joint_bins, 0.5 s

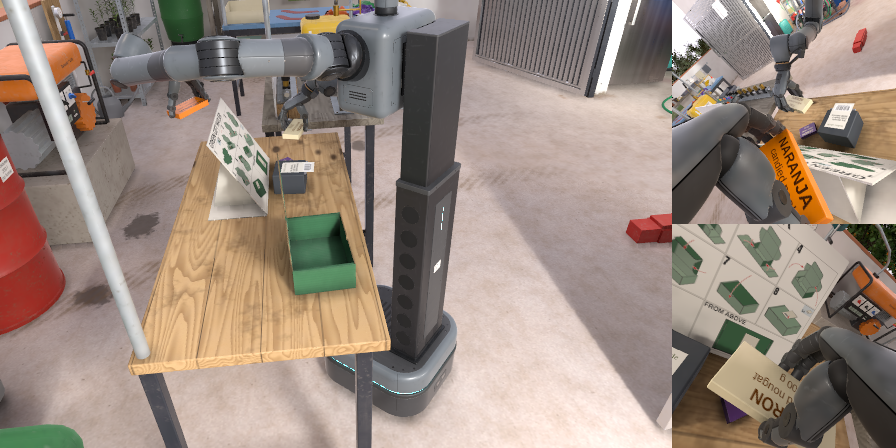R joints 12 34 -47 125 11 -73 36, 463 -45 962, 0 1 -100, 90 43 0, 54, tips 17 9 124, 27 80 125, 6 81 124, -16 80 121. L joints 61 95 -73 80 -32 83 80, 492 368 1167, -2 -11 -99, 0 99 -11, 96, tips 17 17 120, 29 -106 123, 6 -105 125, -18 -104 122. Torso joints 773. Base. Camera -698 1210 1655, 51 -66 -55, -80 -60 -3

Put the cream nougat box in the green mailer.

128 127 126 129 126 126 129 105 128 128 128 128 128 128 128 128 128 128 128 128 127 131 128 129 129 128 126 242 128 128 128 128 128 128 128 128 128 128 128 128 128 97 127 144
